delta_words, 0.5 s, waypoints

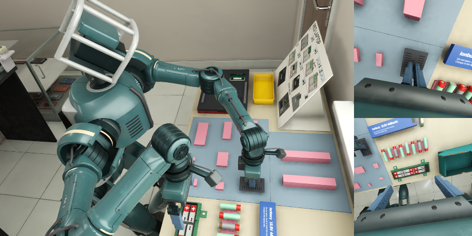R -74 612 390, -1 100 0, -21 0 -98, 110. L 131 842 592, 0 100 0, -21 0 -98, 6. Base. Camera 866, -10 66 75, 99 15 0

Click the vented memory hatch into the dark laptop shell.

R right 0 L up 11 away 1 close 5 B500500500
